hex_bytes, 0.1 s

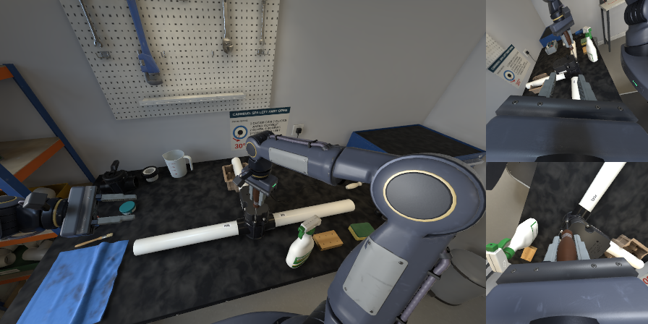R 50 464 398, -1 100 1, -75 -1 66, 27. L -301 370 288, 89 30 35, 17 48 -86, 42. Base. Camera 744, 0 60 80, 100 0 0

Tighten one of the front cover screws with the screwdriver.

8028058018027FB92EFFF8008008008008008009DD800800800
